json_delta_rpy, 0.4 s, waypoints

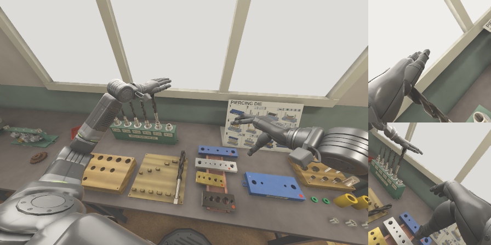R 419 -53 303, 18 45 -88, 66 60 45, 96, tips 15 -12 123, 21 106 124, 4 106 125, -13 107 122, -28 104 102. L 560 354 301, 50 -9 -86, -85 17 -51, 30, tips 56 -104 74, 26 -144 97, 4 -153 102, -18 -145 97, -40 -123 85. Base. Head 21 41. Camera 70 31 626, 70 28 -65, 36 -93 0

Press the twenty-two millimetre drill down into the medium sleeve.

{"right": {"position": {"x": -0.9, "y": -0.5, "z": 0.1}}, "left": {"position": {"x": 2.2, "y": 0.2, "z": -57.9}, "rotation": {"roll": -0.1, "pitch": 0.5, "yaw": 0.0}, "thumb": {"thumb_x": 0.1, "thumb_y": 0.1, "thumb_z": 0.0}, "index": {"index_x": 0.0, "index_y": -0.6, "index_z": -0.2}, "middle": {"middle_x": 0.1, "middle_y": 0.3, "middle_z": 0.3}, "ring": {"ring_x": 0.2, "ring_y": 0.5, "ring_z": 0.3}, "little": {"little_x": 0.2, "little_y": 0.3, "little_z": 0.1}}, "base": {"forward": 0.0, "left": -0.2, "turn_left": 0.0}, "head": {"pan": 0.1, "tilt": 0.0}}
